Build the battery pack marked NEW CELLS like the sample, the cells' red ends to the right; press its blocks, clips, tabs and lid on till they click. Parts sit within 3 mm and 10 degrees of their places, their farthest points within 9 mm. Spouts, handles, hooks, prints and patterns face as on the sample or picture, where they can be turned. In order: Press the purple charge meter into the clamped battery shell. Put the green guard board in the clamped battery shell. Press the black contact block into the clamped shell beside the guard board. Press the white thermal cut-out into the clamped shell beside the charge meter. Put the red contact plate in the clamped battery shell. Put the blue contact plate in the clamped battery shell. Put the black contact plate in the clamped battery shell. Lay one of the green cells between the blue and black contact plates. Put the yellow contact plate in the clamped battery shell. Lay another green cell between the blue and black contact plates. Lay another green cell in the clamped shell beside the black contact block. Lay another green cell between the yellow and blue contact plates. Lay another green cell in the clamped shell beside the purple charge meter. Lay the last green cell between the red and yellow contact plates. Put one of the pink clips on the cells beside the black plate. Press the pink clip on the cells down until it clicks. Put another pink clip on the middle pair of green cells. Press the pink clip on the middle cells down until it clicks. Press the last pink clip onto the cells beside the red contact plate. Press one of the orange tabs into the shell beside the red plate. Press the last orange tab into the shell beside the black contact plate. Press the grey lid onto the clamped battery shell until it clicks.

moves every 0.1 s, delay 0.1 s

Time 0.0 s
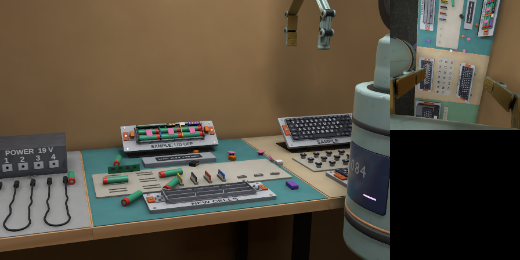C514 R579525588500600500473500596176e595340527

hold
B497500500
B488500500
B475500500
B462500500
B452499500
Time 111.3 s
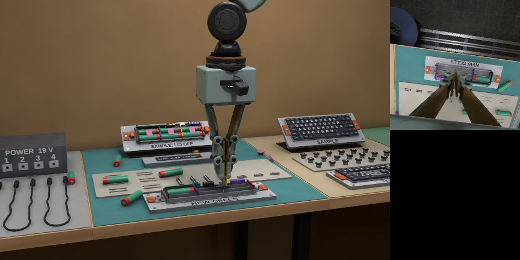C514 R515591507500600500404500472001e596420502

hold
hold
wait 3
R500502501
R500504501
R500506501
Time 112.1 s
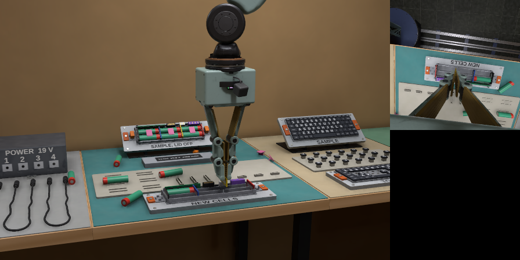C514 R515591507500600500404500473001e595420503

R500506500
R500507500
R500507500
R500505500
R500503499
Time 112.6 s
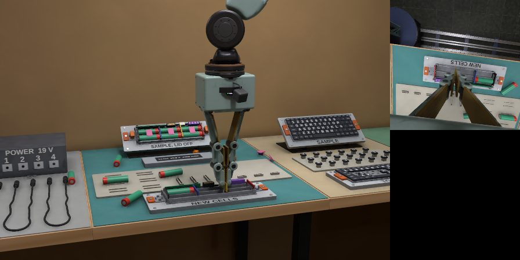C514 R515594507500600500404500473001e593422503

R500505499
R500509500
hold
R500501500
hold
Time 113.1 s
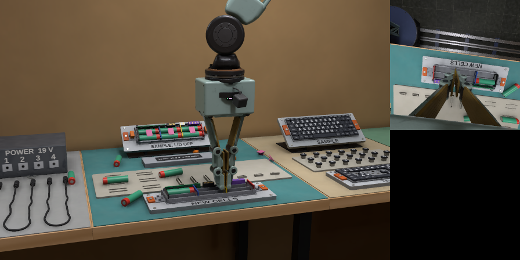C514 R515596507500600500404500473001e592423503

hold
R500500500500500500510
R500500500500500500506
hold
hold
hold
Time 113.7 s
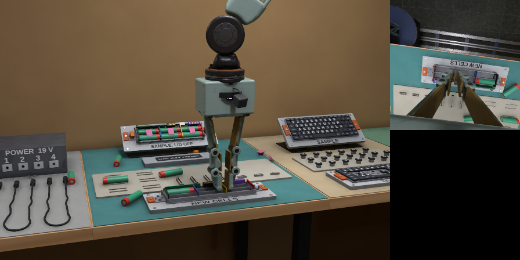C514 R515597507500600500404500473012e592423503

hold
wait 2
R500493500500500500514
R498487502500501500500
R487485512500510500500
R475490522500521500500
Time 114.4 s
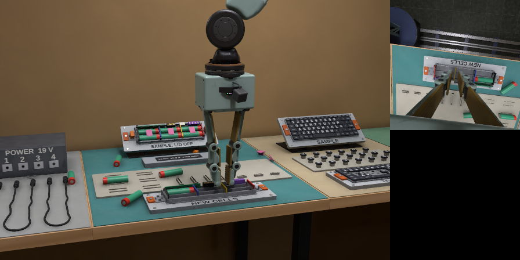C514 R513592509500600500402500478026e594422504

R468495528500531500500
R467497529500536500500
R467500529500539500500
R469501528501539501500
R470501526501540501500
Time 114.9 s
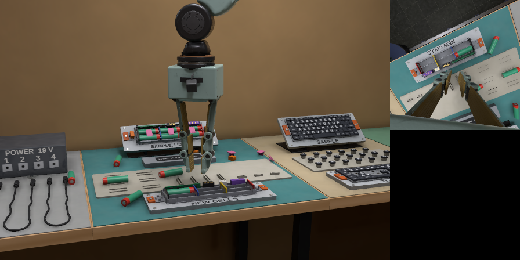C514 R496590524501600499409502541026e585430512

R471500525501541501500
R472501525501541501500
R473501524502541502500
R473501524501541502500
R474500523501542501500
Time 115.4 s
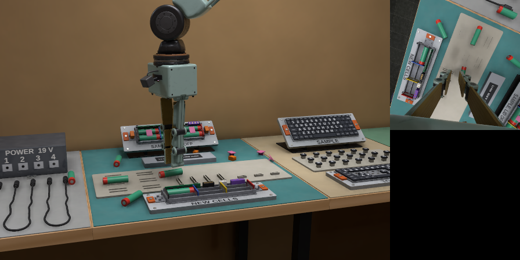C514 R481590536501600499463501593026e577440519

R474501524501541501500
R474501523501541501500
R473501523501541501500
R473500523501541501500
R472501525501541501500
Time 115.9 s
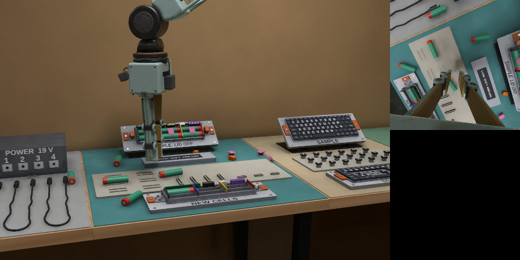C514 R467590549501600499538500592026e568452526

R472501526501541502500
R471501525501540502500
R470500526501540501500
R468502528501539501500
R468504529501536501500
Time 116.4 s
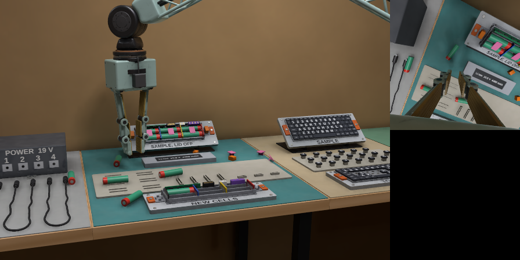C514 R451590563502600499591499542026e559469534

R471505525501530502500
R475508521501523502500
R484509514501514502500
R491510507501506501500
R497505502
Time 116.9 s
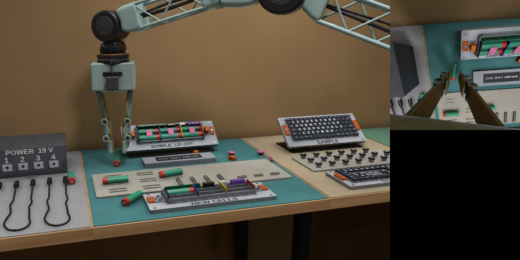C514 R441594572501600500600499506026e551488540

hold
R500499500
R499500500500500501500
hold
hold
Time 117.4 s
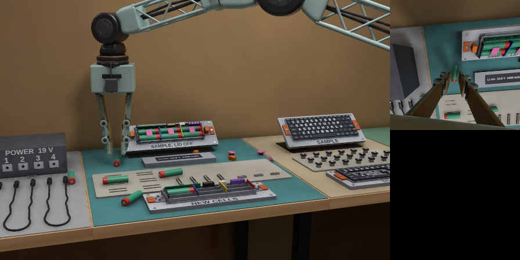C514 R440594572500600500600500506026e552487540

hold
hold
R501506500
R501512499
R500515500
R500512500
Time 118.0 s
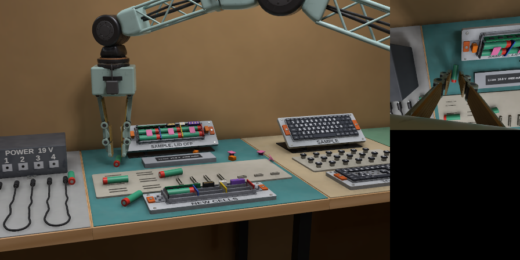C514 R441598572500600500600500506026e551488540

R500507500
hold
hold
hold
R500500500500500500484
hold
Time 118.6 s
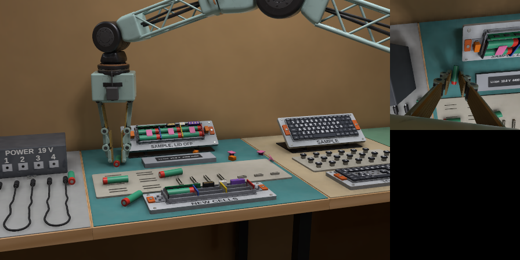C514 R441600572500600500600500506026e551489540

hold
hold
hold
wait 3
R500493500
R501486498500498500500
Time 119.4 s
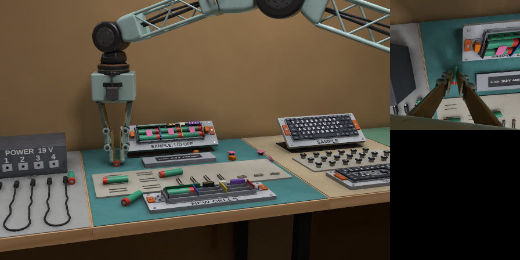C514 R441600572500600500600500506016e551488540

R507476490500492499500
R513473479500486497500
R521476468501480496500
R526485460502475495500
R528493456502472495500
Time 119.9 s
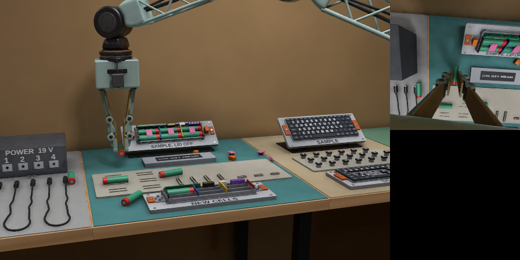C514 R447589562502600501595497530016e557472531

R527497456502470495500
R527500456502469494500
R527500456503469495500
R527500458503469495500
R527499458503468495500
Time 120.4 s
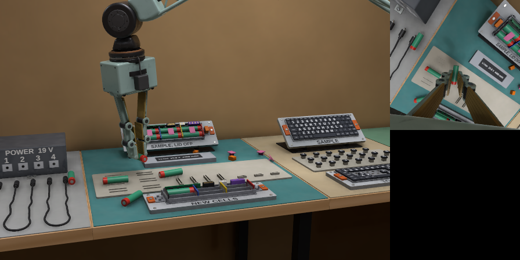C514 R462588539506599510565489576016e564454514

R527499457504468496500
R528499457504468497500
R529499457504469498500
R529500456504471498500
R529500455504473498500
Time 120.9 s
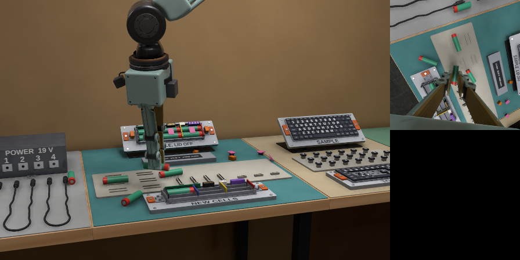C514 R477588517501598521511479597016e576438496

R528501457503476498500
R525502463502481499500
R521504470501486499500
R514506481499492499500
R506508491499497498500
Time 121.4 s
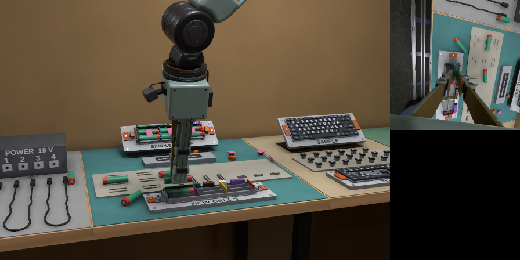C514 R491590496492596526474473593016e585430484

R502505497
R500502499499500499500
hold
hold
hold
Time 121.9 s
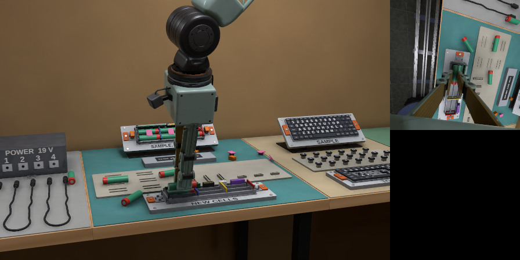C514 R491591496493597525473474593016e584431485

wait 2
R500502500
R500504500
R500506500
R500508500
R500510500
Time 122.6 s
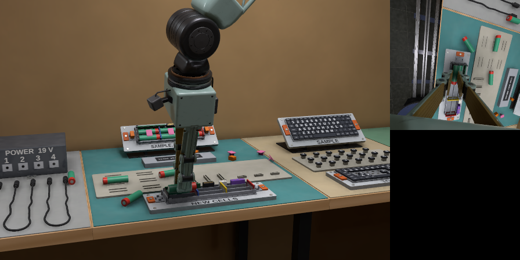C514 R491593496493597525473474593016e583432484

R500510500
R500506500500500501500
hold
hold
hold
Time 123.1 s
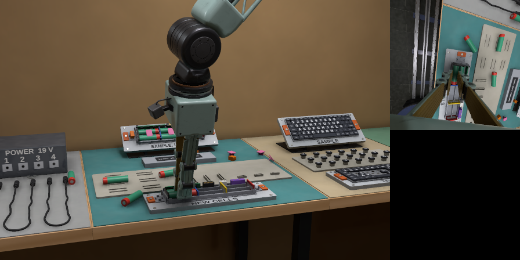C514 R491597496492597525473474593016e582433484

R499499500500500500510
R500499500500500500504
R500500500
hold
hold
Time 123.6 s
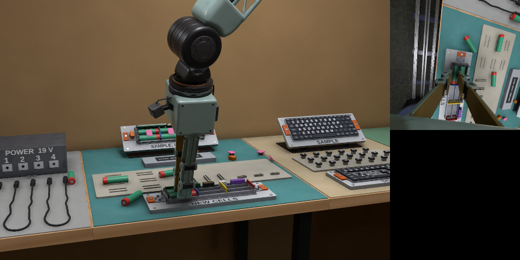C514 R491596496493597525473474593021e582433484

hold
R499494500
R497488500500502500500
R491487501499513502500
R485492503497526503500
R481497504496535504500
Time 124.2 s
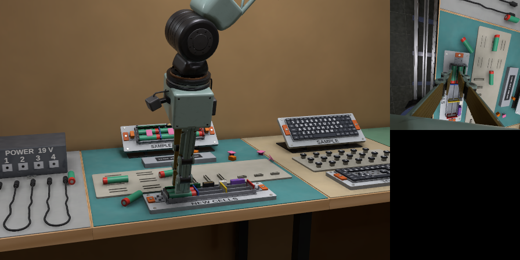C514 R488592496494597524486475596021e581433485

R480498503496540505500
R481499503496542505500
R482500504496542505500
R483500504496542504500
R483500503496541504500
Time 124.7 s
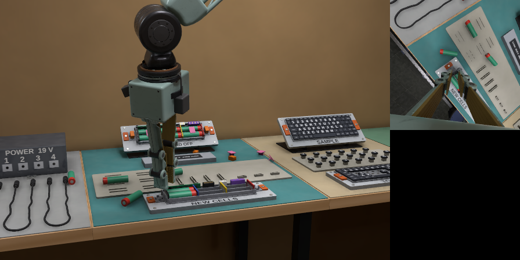C514 R479591498503598518557483580021e573442489

R483500503496541503500
R483501503496542502500
R483501504496542502500
R483502505496542501500
R482501504496541500500
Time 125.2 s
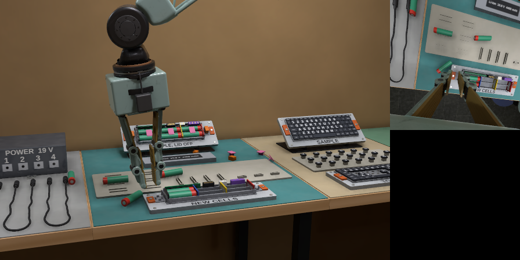C514 R469591499509599507598489517021e565452496

R480504504496539499500
R482504504497533499500
R484506503497526499500
R490507502498516499500
R495507502499508500500
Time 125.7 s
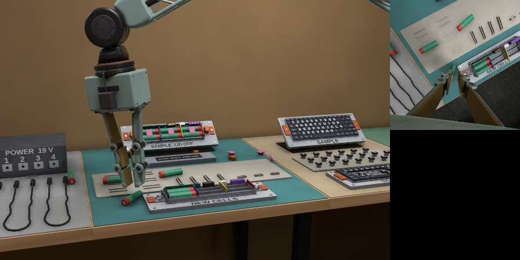C514 R460593501513599495590486458021e557464502

R498505500
hold
R500500500500500501500
hold
hold
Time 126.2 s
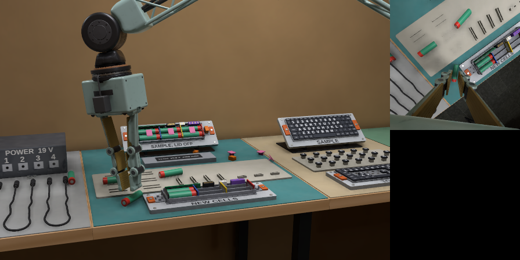C514 R459594501513599494588486455021e557464502

hold
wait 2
R501506499500500500506
R501512498
R501515498
R501512499
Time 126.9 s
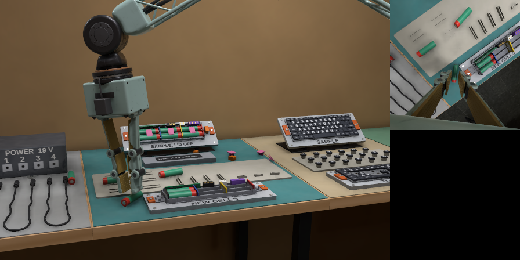C514 R460599501513599494588486455027e556465502

R501506500
hold
hold
R500500500
R500500500500500500483
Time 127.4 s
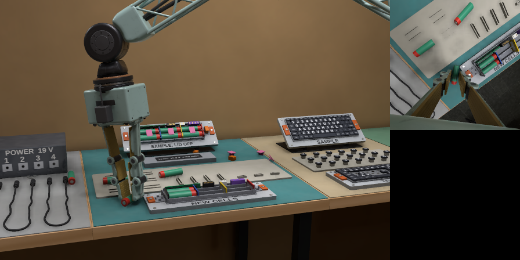C514 R460600501512599494588486455027e556466502

R500500500
hold
hold
hold
hold
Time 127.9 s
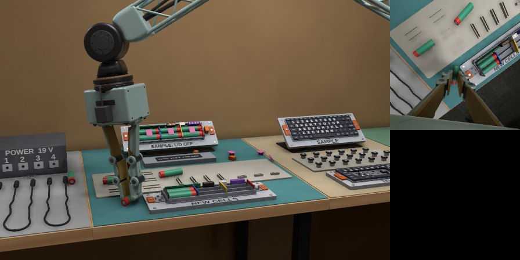C514 R460600501512599494588486455016e556466502

R500494500500499500500
R502487500500496499500
R507479501499485498500
R513477501499474498500
R520480502499465496500
R525486503500461495500
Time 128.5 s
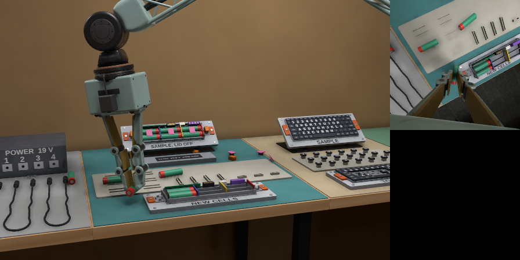C514 R464592501515599496597484480016e560460501

R527492503501459495500
R527495502502458495500
R526497501503457495500
R526499501504457495500
R527499501504458496500
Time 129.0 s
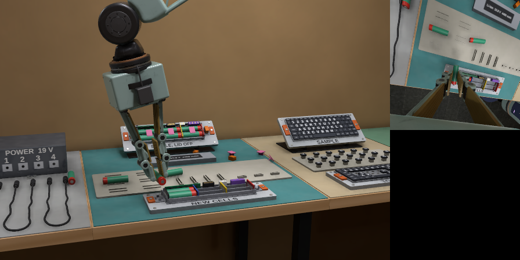C514 R478588502519597512582477553016e567449493

R528500501505458497500
R529500502505458497500
R529500502505458497500
R531500503504459498500
R532501502504461499500
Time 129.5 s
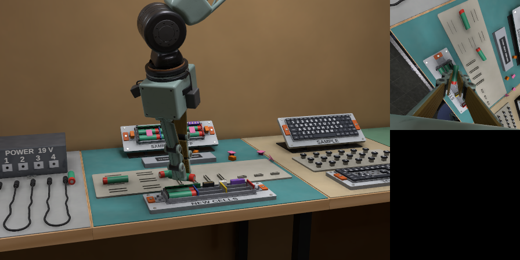C514 R493589504506595531520469593016e582433486

R531502503503467500500
R527504502503474499500
R518506502501485498500
R509506501501493498500
R502505501
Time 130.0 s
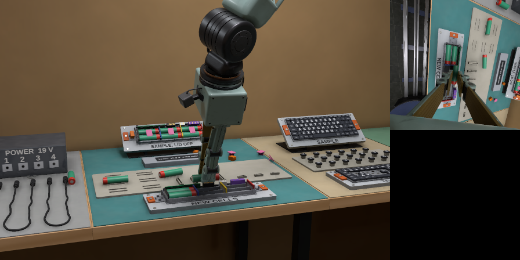C514 R506591505489593535475464590016e592423485

hold
R500500500
hold
hold
hold
hold
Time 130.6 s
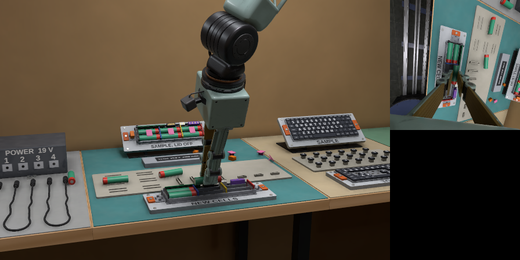C514 R506592505490593535474464590016e592424485

hold
R500501500
R500503501
R500506501
R500509500
R500510499
R500512500
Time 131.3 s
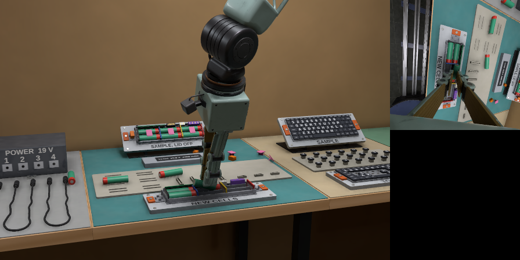C514 R506593505490593535475463589012e591425484

hold
R500512500
hold
hold
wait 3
R500505501
